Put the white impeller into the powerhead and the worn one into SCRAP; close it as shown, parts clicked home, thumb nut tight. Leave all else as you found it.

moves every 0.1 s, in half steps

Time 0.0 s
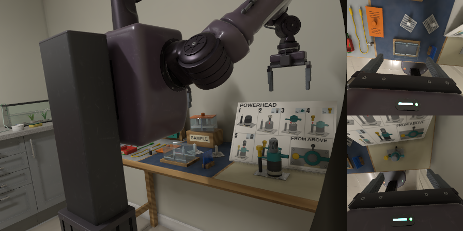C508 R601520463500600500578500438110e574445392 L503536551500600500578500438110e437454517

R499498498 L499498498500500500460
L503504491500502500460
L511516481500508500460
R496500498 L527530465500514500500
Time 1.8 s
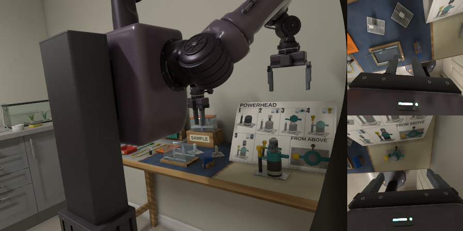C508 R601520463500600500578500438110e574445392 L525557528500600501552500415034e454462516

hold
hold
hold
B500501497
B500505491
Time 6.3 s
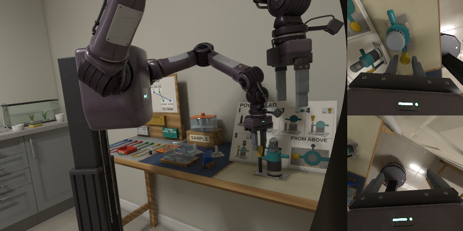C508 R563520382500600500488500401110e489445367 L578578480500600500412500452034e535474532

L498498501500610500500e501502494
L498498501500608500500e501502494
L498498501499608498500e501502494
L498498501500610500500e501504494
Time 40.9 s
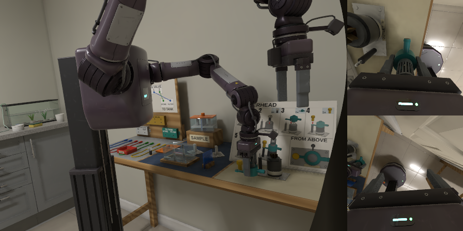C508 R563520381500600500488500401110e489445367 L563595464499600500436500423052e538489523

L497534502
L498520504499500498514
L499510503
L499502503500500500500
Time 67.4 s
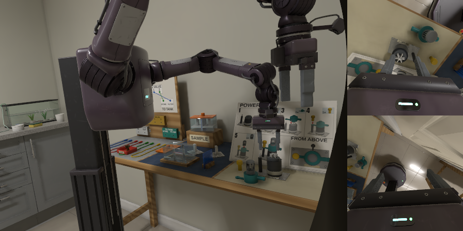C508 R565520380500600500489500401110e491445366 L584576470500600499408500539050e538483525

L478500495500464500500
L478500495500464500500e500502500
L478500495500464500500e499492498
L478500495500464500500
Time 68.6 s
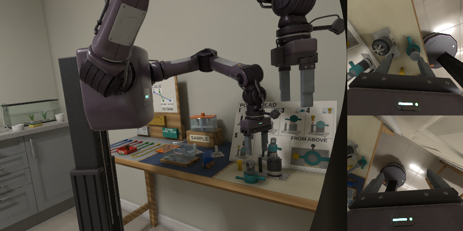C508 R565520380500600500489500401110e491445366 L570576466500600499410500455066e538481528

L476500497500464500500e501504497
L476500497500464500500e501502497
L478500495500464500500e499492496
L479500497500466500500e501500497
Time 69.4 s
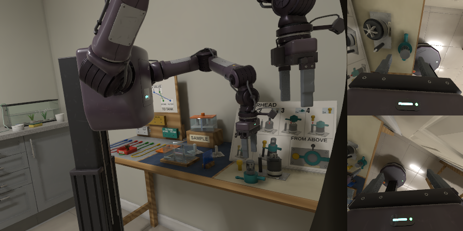C508 R565520380500600500489500401110e491445366 L564577464500600500436500423066e538481529

Le501504497
hold
hold
L498516501500502500500
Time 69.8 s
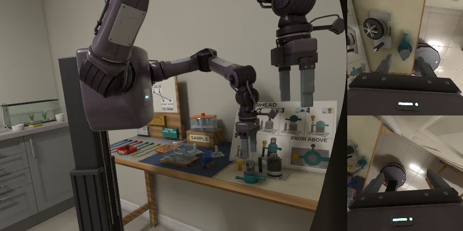C508 R565520380500600500489500401110e491446366 L564577464500600499437500422066e538481529

L498538501
L497566502
L498586501500500500500
L498582501
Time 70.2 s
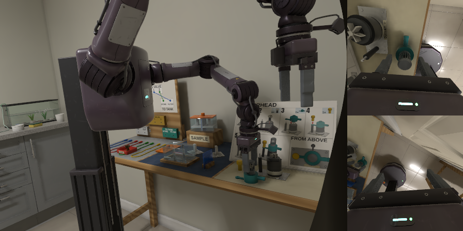C508 R565520380500600500489500401110e491446366 L563593464499600500436500423066e539489526

L498566501
L497546502
L498530504e500512488
L499512503e501504490
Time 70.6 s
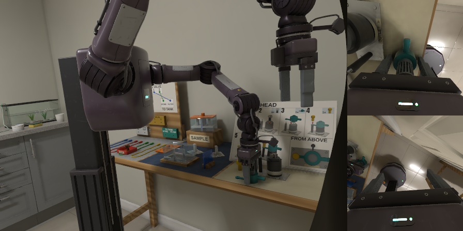C508 R565520380500600500489500401110e491446366 L564602464500600500436500423066e539495524

hold
L497498502
hold
L497498502500500500460
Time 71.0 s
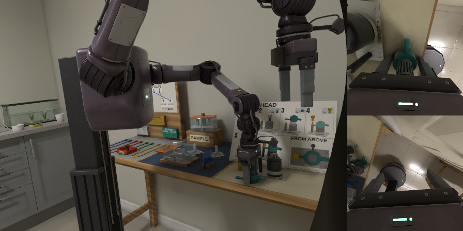C508 R565520380500600500489500401110e491446366 L563602464500600500436500423066e539496524

L498498501500500500460
L498498501500500500460
L498498501500500500460
L497498502500500500490
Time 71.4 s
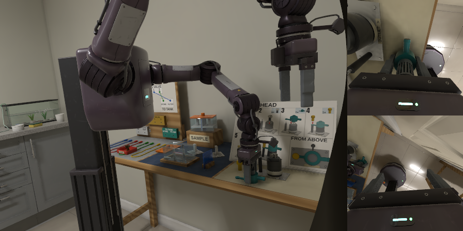C508 R565520380500600500489500401110e491446366 L563602464500600500436500423050e539496523

L497498502500500500490
L499498503500500500490
L499498503500500500490
hold
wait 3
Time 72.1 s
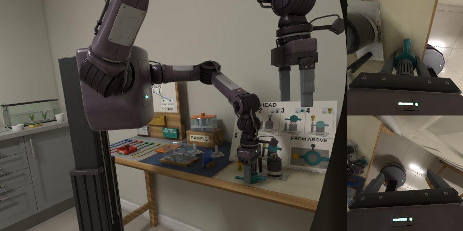C508 R565520380500600500489500401110e491446366 L563602464499600500436500423050e539496523

L498482501
L498460501
L498430501
L499408503
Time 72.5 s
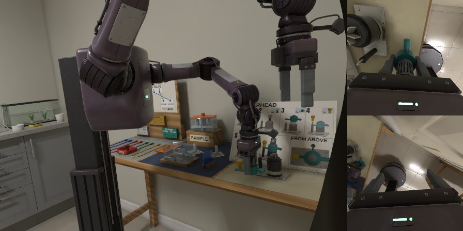C508 R565520380500600500489500401110e491446366 L564591463500600500436500423050e539491525

L510402508500500500500e496446512
L526414514e496452508
L556450520e497472492
L582486527500500500500
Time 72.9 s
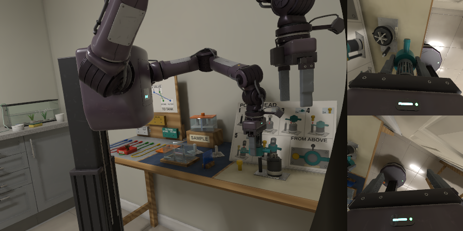C508 R564520380500600500489500401110e491445366 L573577467500600500436500423050e538481527

L588502528
L580502527
L554502520
L530500513
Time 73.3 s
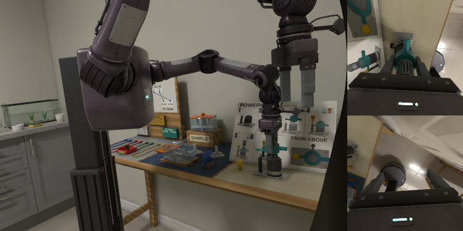C508 R565520380500600500489500401110e491446366 L588578471499600500436499423050e538483522

L512498507
hold
hold
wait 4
L497500502
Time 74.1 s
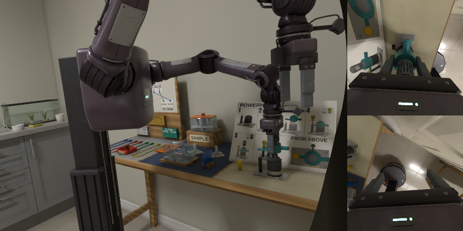C508 R565520380500600500489500401110e491446366 L589578471500600500436500423052e538483521

hold
hold
hold
L498508504
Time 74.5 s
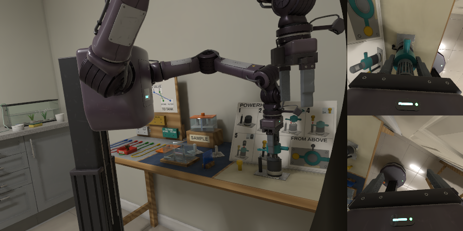C508 R565520380500600500489500401110e491446366 L589578471500600500436500423052e538484521

L498520504
L497524502
L497524502
L497522502
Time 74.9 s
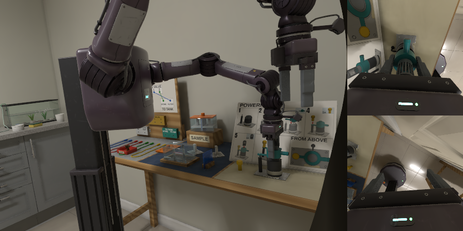C508 R565520380500600500489500401110e491446366 L589584472500600500436500423052e539487520

L497518502
L498508501
hold
L497500502
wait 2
L498506504
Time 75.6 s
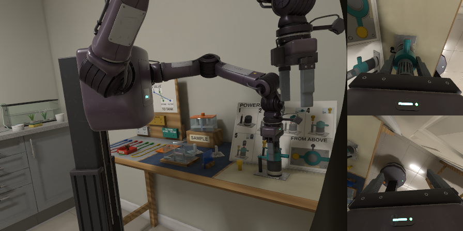C508 R565520380500600500489500401110e491446366 L589585471500600500436500423052e539488520

L498512504
L498520504
L498524504
L498526504
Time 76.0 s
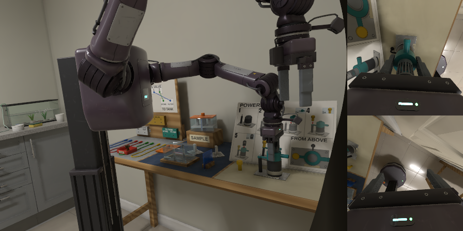C508 R564520380500600500489500401110e491446366 L589586472500600500436500423052e539489519

hold
hold
L497512502
L497502502500500500514
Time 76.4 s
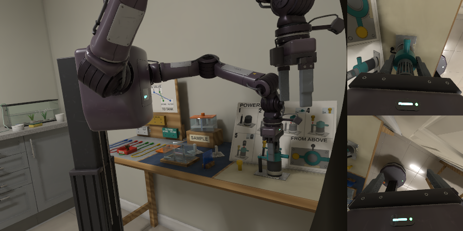C508 R564520380500600500489500401110e491446366 L589586472500600500436500423052e539489519

L497498502
hold
hold
hold
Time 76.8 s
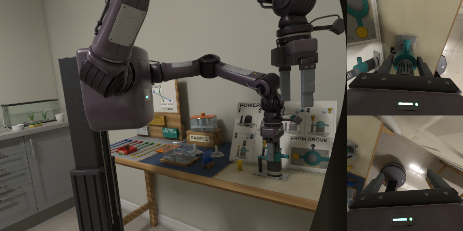C508 R565520380500600500489500401110e491446366 L589586471500600500436500423066e539489520

hold
hold
hold
L497480502e499484496
L497458502
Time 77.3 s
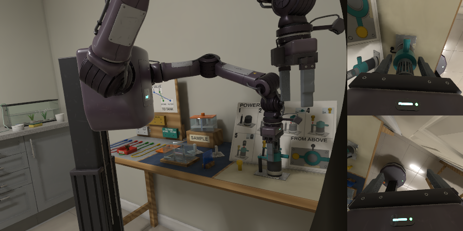C508 R565520380500600500489500401110e491446366 L589584471500600500436500423066e539487520

L498430504500504500500
L492412506500510500474
L476412518500514500500
L454428532500516500500e485438546
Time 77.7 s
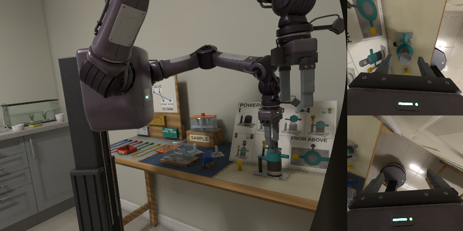C508 R565520380500600500489500401110e491446366 L587567473501600500431500427065e537477525

L434458548498516501500e481448565
L419486558499514503500e478472579
L414504562501514502500
L419514558500516500500
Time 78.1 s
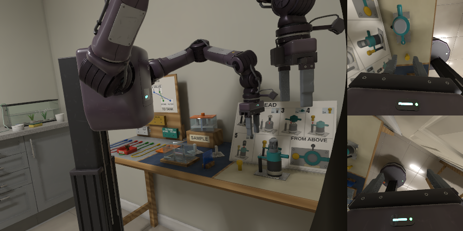C508 R565520381500600500489500401110e491446366 L571562484500600500423500436040e532469543

L433540547500516500500
L448568534501516502500
L472582519501516502500
L490580507500512500500
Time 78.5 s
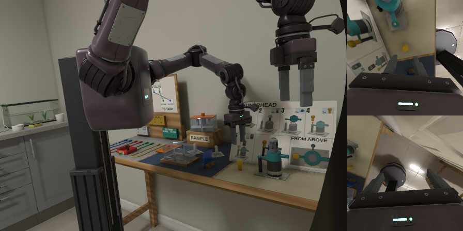C508 R565520381500600500489500401110e491446366 L560575492500600500416500446040e530474552

L498560501500508500500
L498536501
L496514501500502500500
hold
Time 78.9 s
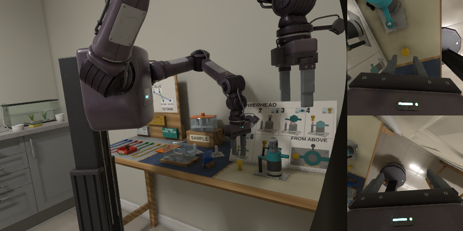C508 R565520381500600500489500401110e491446366 L561585492500600500414500449040e532479551

hold
hold
L500500500
hold
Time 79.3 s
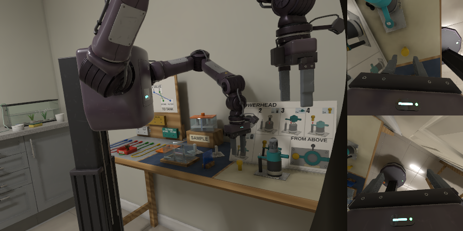C508 R565520381500600500489500401110e491446366 L560585492500600500414500449040e532479551

L498508501500500500497
L498522501
L499534498
L501540497499500498500
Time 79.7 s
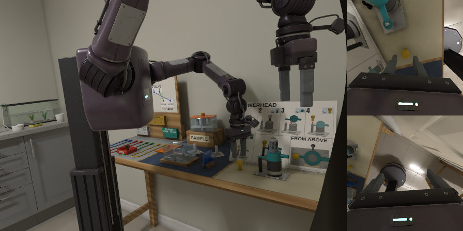C508 R565520381500600500489500401110e491446366 L561589492500600500414500449040e533482549

L500536500
L498528501
L497516499
L497506499
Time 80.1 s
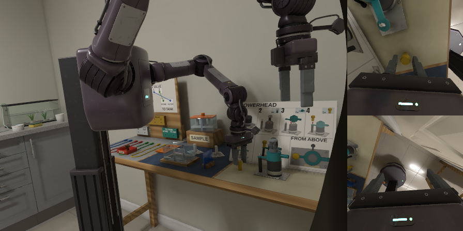C508 R565520381500600500489500401110e491446366 L561596491500600500414500449037e534486548

hold
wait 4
L498498501
L500498500
hold
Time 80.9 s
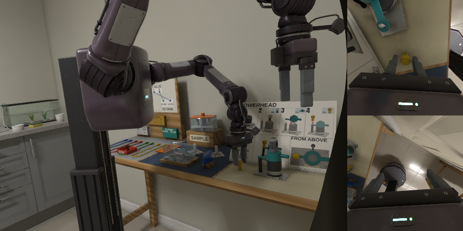C508 R565520381500600500489500401110e491446366 L561596491500600500414500449037e534486548

hold
L498498501
hold
L498498501500500500463
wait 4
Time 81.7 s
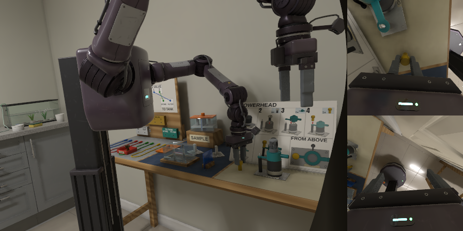C508 R565520381500600500489500401110e491446366 L561596491500600500414500449024e534486548

hold
hold
hold
L498484501
L498464501
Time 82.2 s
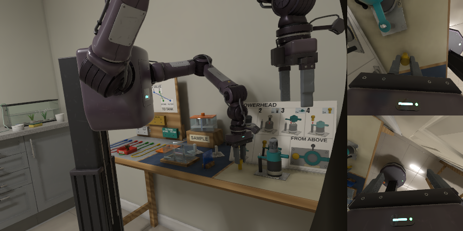C508 R565520381500600500489500401110e491446366 L561593491500600500414500449023e534485548

L497438502498500501500e492468510
L498418501498502501500e489456509
L505410497e489452502
L517416489500504500500
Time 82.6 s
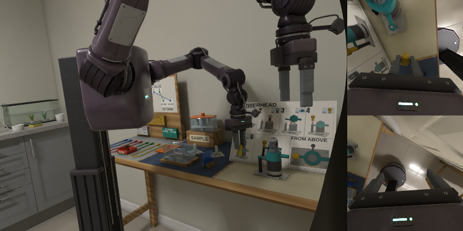C508 R565520381500600500489500401110e491446366 L562576491500600499413500450023e531476551

L543438474
L565466460500502500500
L565490457501502502500
L557502463500504500500
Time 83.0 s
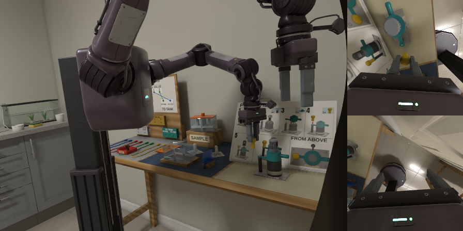C508 R565520381500600500489500401110e491446366 L574570483499600499412499452023e534473541

L533510478
L511516495
L501510502
L499502503
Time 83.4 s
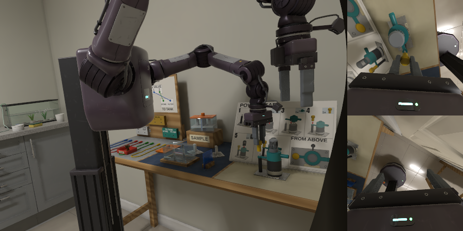C508 R565520381500600500489500401110e491446366 L579572480500600499412499453023e536476536

hold
hold
L500506500502500499500
L499514498
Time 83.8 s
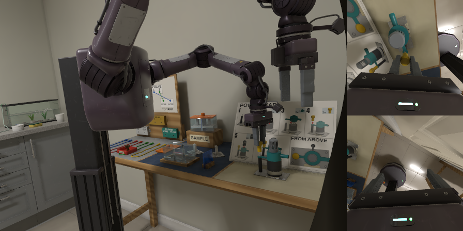C508 R565520380500600500489500401110e491446366 L579574480500600500412500453023e536476535

L497516499502500499500
L498516501
L498514501
L498512501
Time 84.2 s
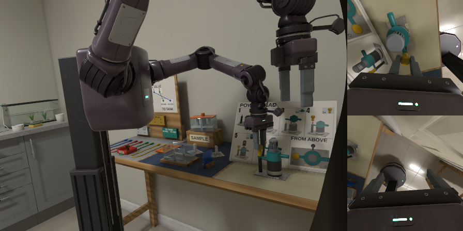C508 R565520381500600500489500401110e491446366 L579577480500600500412500453023e537478534

L498506501
L498504501
hold
hold
L498504501500546500500e500488486
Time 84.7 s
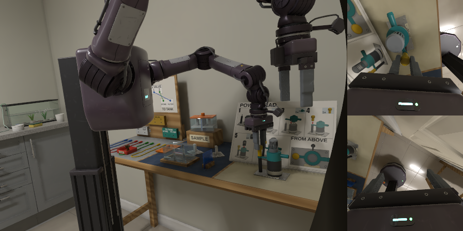C508 R565520381500600500489500401110e491446366 L579577480500600500412500453023e537478534

L498504501500590500500
L499504503502606499500
L499504503502610499500e500492488
L501504502500610500500
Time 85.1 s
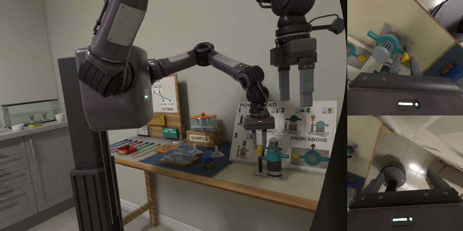C508 R564520380500600500489500401110e491446366 L579577480500600501401500515023e536474532

L501504502500608500500e501502494
L503504501500610500500e503512498
L504504502500610500500
L503504501500608500500e502500492
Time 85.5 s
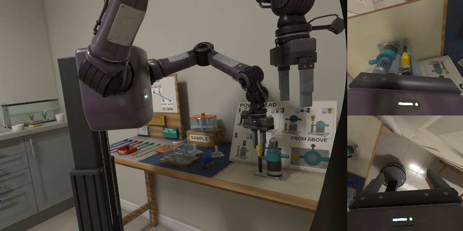C508 R564520381500600500489500401110e491446366 L578577480500600501452499588023e536473531

L504504499500608500500e502508496
L504504499500610500500e502508496
L506504498499610498500e502502492
L505504497499610498500e503506493
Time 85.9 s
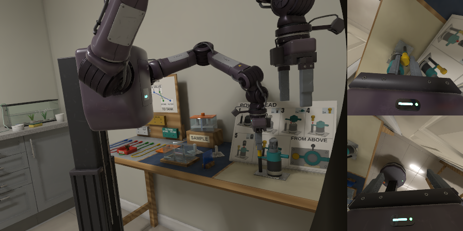C508 R564520381500600500489500401110e491446366 L578577480500600501522499598023e536473531

L505504497500610500500e502508496
L504504495500610500500e503508493
L504506495499608498500e503506493
L504506495497610499500e502506496
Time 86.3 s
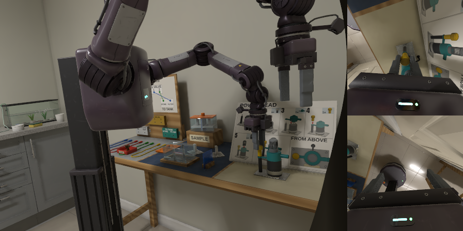C508 R565520381500600500489500401110e491446366 L578577481500600501591499542023e536473531

L503506493497610499500e502502492
L503506493498610501500e503508493
L500506493498610501500
L500506493498610501500
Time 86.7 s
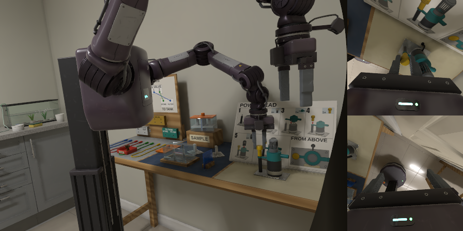C508 R565520381500600500489500401110e491445366 L579577481500600501592500462023e536472531

L498506494498602501510
L498506494498564501500
L498506494498524501500
hold
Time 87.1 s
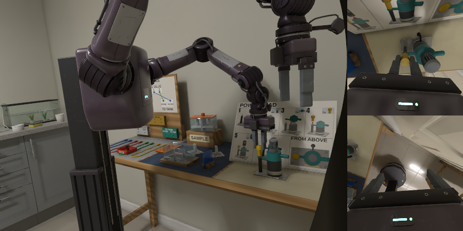C508 R565520381500600500489500401110e491446366 L579578480500600501564500423029e535469528

L496504498500502500500
hold
hold
hold
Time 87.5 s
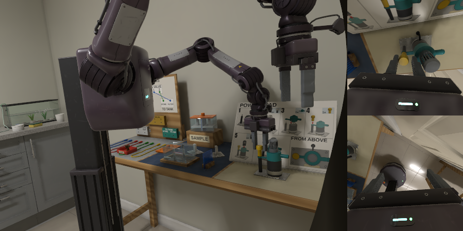C508 R565520380500600500489500401110e491445366 L579578480500600501563500422033e535469528

hold
hold
hold
hold
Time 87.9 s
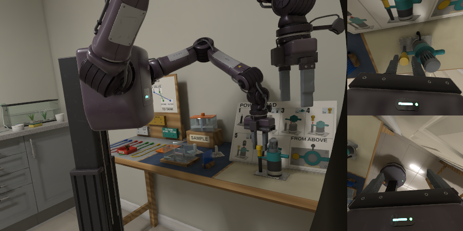C508 R565520380500600500489500401110e491445366 L579578480500600501563500422033e535469528

L498498501500456500500
L498498501499412498500
L498498504499396498500
L498498504500394500500
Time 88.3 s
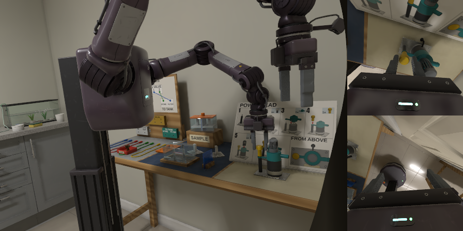C508 R565520380500600500489500401110e491445366 L579578480500600500593500464033e536473531

L498498501500394500500
L497500502499396498500
L497500502499396498500
L498498504500396500500
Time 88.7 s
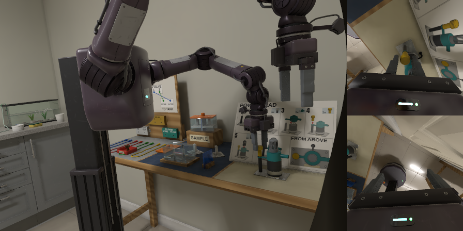C508 R565520380500600500489500401110e491445366 L579578480500600500591499542033e537479535

L498498501500396500500
L498498501500396500500e503522501
L497498502500396500500e501504494
L497498502499396498500
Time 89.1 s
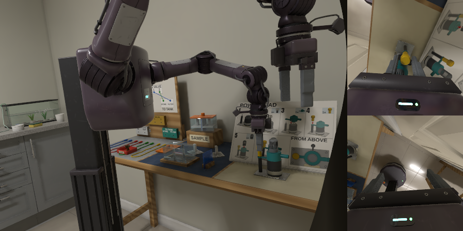C508 R565520381500600500489500401110e491446366 L579578480500600500533500594033e537483536

L498498501499396498500e501500494
L497500502500396500500e502496492
L498498501500396500500e502500492
L497498502500396500500e502502492
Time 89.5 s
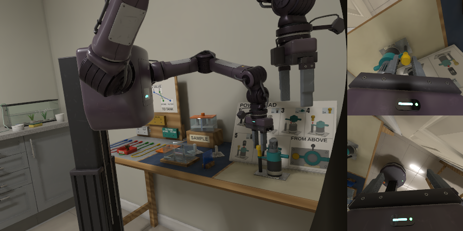C508 R565520381500600500489500401110e491445366 L579578480500600500456500590033e537483536

L497498502500396500500e501504494
L497498502500396500500e501502494
L497500502500396500500e501502494
L498498501500394500500e502500492
